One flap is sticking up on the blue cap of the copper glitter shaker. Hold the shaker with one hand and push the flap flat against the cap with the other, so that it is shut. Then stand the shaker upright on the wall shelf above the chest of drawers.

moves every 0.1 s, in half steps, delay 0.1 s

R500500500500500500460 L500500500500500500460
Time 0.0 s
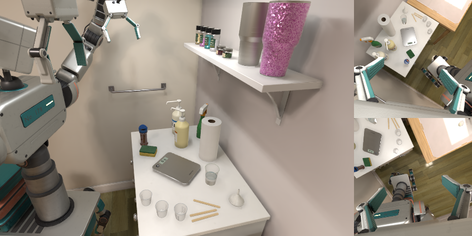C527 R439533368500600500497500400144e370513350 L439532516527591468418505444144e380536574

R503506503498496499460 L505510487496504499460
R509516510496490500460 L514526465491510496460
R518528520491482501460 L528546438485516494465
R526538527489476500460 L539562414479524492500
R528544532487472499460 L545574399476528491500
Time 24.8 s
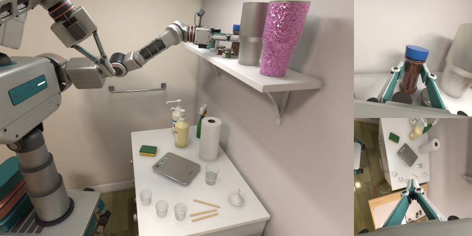C527 R450541409544586526581450531000e392520321 L568522477599504487487500401041e432560506

L500514500
L500514500
L500516500
L500500500500500500500
hold
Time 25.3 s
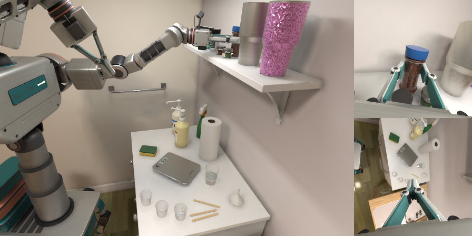C527 R450541408544586526581450531000e392520321 L567524477599503487487500401041e432563507

hold
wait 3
L500500500500500500526
L500500500499500502500
hold
hold
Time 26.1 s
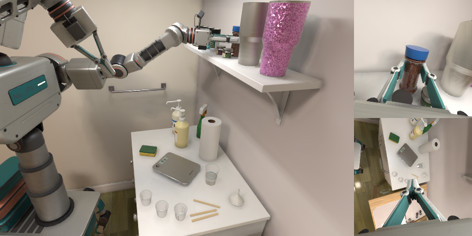C527 R450541409544586526581450531000e392520321 L568524477599504487487500401042e432562506

hold
hold
hold
L489498500
L471494502
L449490504
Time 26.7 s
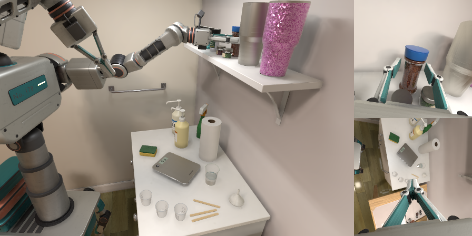C527 R450541409544586526581450531000e392520321 L567524477599504487487500401068e432562506

L431486506
L412484507
L396480507
L385478509e497572514
L381476510e494564504
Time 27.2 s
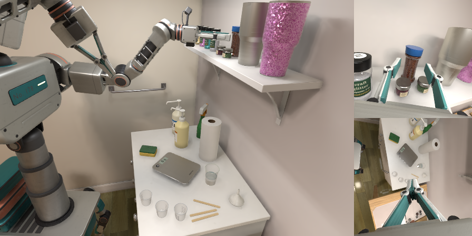C527 R450541409544586526581450531000e392520321 L554521478599504487487500401068e433577512

L389480509
L405482506
L434488505
hold
hold
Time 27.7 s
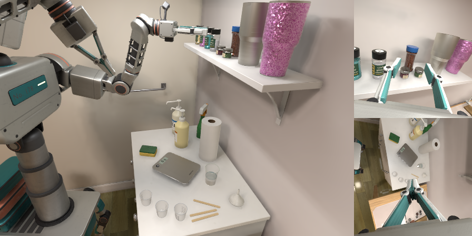C527 R450541409544586526581450531000e392520321 L530517480599504487487500401068e432588513

L498500499
hold
hold
hold
hold
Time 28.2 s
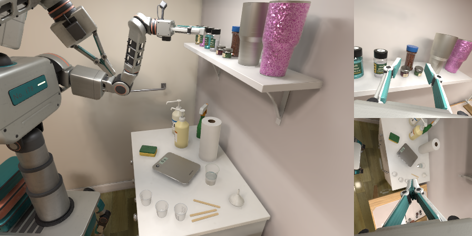C527 R450541409544586526581450531000e392520321 L528516480599504487487500401068e432588512

hold
hold
hold
hold
hold
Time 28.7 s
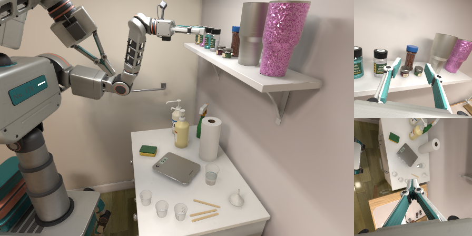C527 R450541409544586526581450531000e392520321 L528516480599504487487500401068e432588512

hold
hold
hold
hold
hold
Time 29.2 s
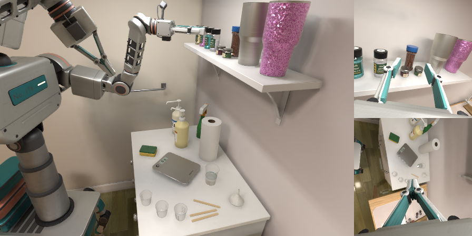C527 R450541409544586526581450531000e392520321 L528516480599504487487500401068e432588512

done
